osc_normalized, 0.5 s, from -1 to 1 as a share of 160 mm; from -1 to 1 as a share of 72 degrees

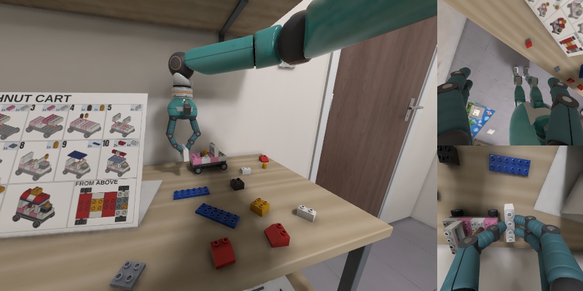R 572 -319 109, 0 4 -100, 36 93 4, 10, tips 0 -14 145, 12 13 146, -12 13 146. L 457 220 342, 0 0 -100, 0 -100 0, 126, tips 0 75 145, 12 -74 147, -12 -74 147. Base. Head -46 15. Camera 171 -67 238, 67 -69 -27, -72 -70 0

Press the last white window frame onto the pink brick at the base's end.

[0.140, -0.335, 0.026, 0.003, 0.004, -0.040, 1.00, 0.000, 0.000, 0.000, 0.000, 0.000, 0.000, 0.000, 0.000, 0.000, 0.000, 0.000, 0.000, 0.000, 0.000, 0.000, -1.00, 0.000, 0.000, 0.000, 0.000, 0.000, 0.000, 0.000, 0.000, 0.000, 0.000, 0.000, 0.000, 0.000, 0.000]
